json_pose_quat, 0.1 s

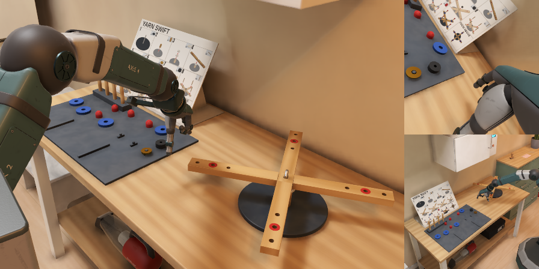R 413 -594 103, 0 0 -100, 49 -87 0, 71, tips 15 -12 123, 16 105 123, 6 43 77. Base. Camera -381 -89 655, 70 -51 -49, -58 -81 1
{"arm": {"position": [0.413, -0.594, 0.103], "rotation": [0.001, -0.967, -0.255, 0.001], "gripper": 0.071, "thumb": [0.015, -0.012, 0.123], "index": [0.016, 0.105, 0.123], "middle": [0.006, 0.043, 0.077]}, "base": [0.000, 0.000, 0.000]}

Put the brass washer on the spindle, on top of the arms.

{"arm": {"gripper": 0.056, "thumb": [0.015, -0.001, 0.124], "index": [0.015, 0.086, 0.120], "middle": [0.006, 0.044, 0.075]}}
